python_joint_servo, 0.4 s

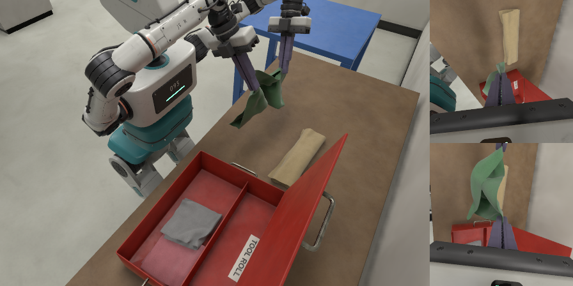R joints 147 9 -94 81 120 -88 -16, 423 40 368, 48 13 -87, 88 -4 47, 2. L joints 140 62 -102 95 130 -91 -53, 433 241 307, 24 -45 -86, 96 -2 28, 3. Torso joints 287. Base. Camera 711 -583 904, -36 54 -76, 82 57 1
right.servo_j([2.560, 0.159, -1.640, 1.405, 2.086, -1.539, -0.278])
right.gripper.move(0.002)
left.servo_j([2.439, 1.076, -1.775, 1.665, 2.263, -1.580, -0.923])
left.gripper.move(0.003)
torso.move(0.287)
base.move(0.000, 0.000, 0.000)

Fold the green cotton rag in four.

right.servo_j([2.594, 0.062, -1.636, 1.238, 2.061, -1.631, -0.346])
right.gripper.move(0.005)
left.servo_j([2.268, 1.168, -1.764, 1.659, 2.419, -1.462, -1.030])
left.gripper.move(0.000)
base.move(0.000, 0.000, 0.001)
